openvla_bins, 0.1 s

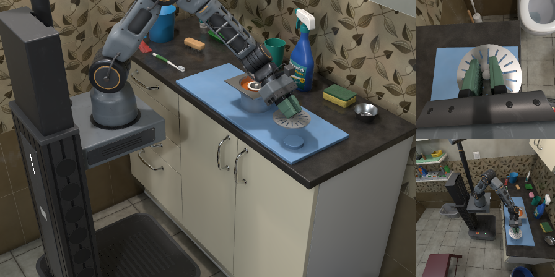R 245 -79 1618, 55 83 -11, -71 39 -58, 15. Base. Camera 965, 0 -83 -56

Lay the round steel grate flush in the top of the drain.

122 115 137 128 128 128 25 128 128 128
